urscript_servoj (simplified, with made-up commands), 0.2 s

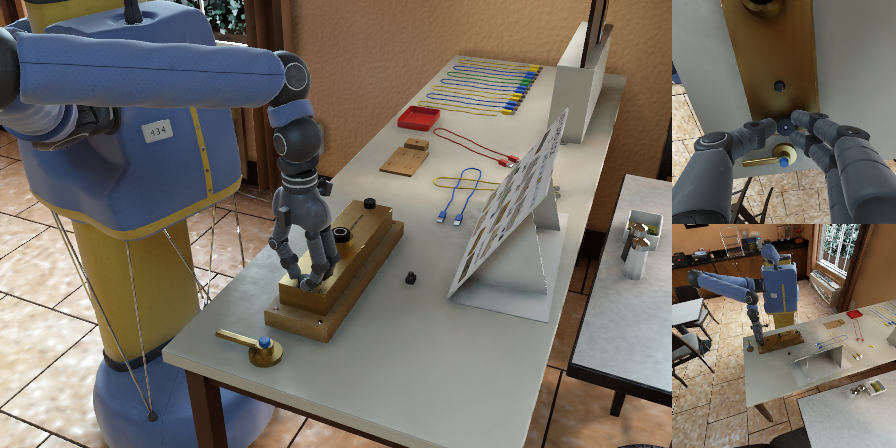R joints 123 32 -113 115 -75 23 166, 680 -127 107, 0 -1 -100, 100 8 0, 17, tips 0 -21 176, 15 18 177, -15 18 178. Torso joints 486. Base. Camera 1393 -814 816, -58 63 -52, 74 67 -1
servoj([2.1553, 0.5596, -1.9744, 2.0074, -1.3064, 0.4039, 2.8948])
rq_move(227)
set_thumb([0.000, -0.021, 0.176])
set_index([0.015, 0.018, 0.177])
set_middle([-0.015, 0.018, 0.178])
set_torso([0.486])
set_base([0.000, 0.000, 0.0000])

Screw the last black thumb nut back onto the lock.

servoj([2.1801, 0.5529, -2.0070, 2.0100, -1.2763, 0.4139, 2.6667])
rq_move(212)
set_thumb([0.000, -0.027, 0.176])
set_index([0.015, 0.024, 0.177])
set_middle([-0.015, 0.024, 0.178])
set_base([0.000, 0.000, -0.0004])
